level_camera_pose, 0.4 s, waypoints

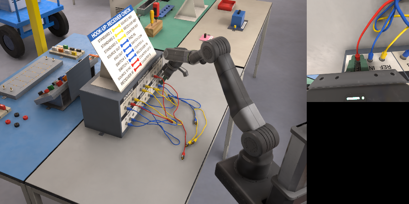R 58 1066 1633, -41 89 18, -40 0 -92, 14. Camera 1136, 0 60 80, 100 0 0
R515767658459589518460500408014

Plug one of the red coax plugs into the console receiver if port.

R514767658459589518459500409030
